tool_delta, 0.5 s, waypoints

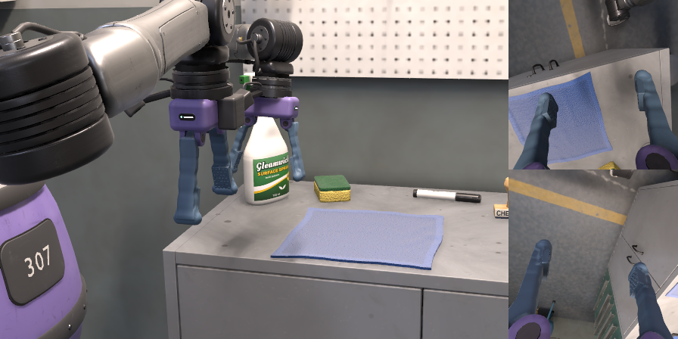R -63 264 869, 0 100 0, 32 0 95, 100. L 7 331 1240, -11 98 -15, -95 -6 31, 100. Camera 485, -1 26 97, 100 3 0

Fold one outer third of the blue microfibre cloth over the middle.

R500500500 L507489514498496456500
